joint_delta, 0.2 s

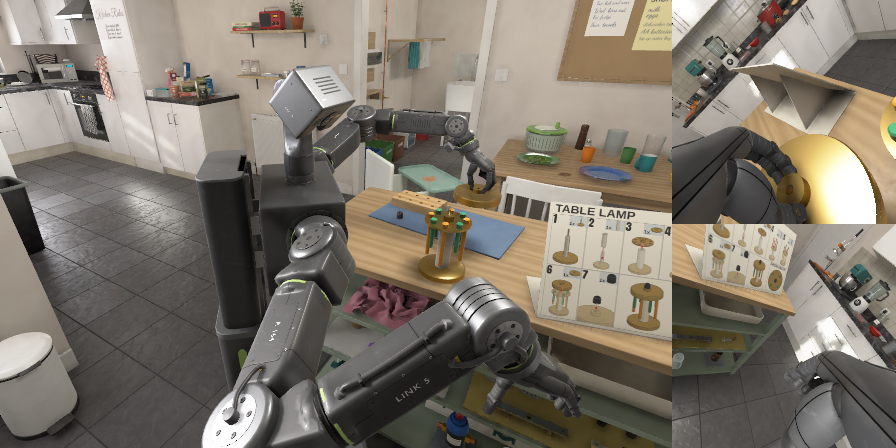R joints -64 60 92 126 90 -81 7, 314 -474 1024, 0 0 -100, 100 0 0, 81, tips 13 -10 103, 18 89 104, 3 90 105, -11 90 102, -24 88 86. L joints 119 45 -116 80 121 -54 -19, 612 215 1050, 1 1 -100, -72 70 0, 23, tips 12 -20 104, 21 -56 106, 6 -56 105, -8 -34 48, -18 -34 43. Torso joints 659. Base. Camera 10 -772 1476, 14 88 -45, 99 -16 -1

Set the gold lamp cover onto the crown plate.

R500500501500500499500500 L557520525591524452505485t504471489i496518494m499514494r500500500l501500500 B500500500
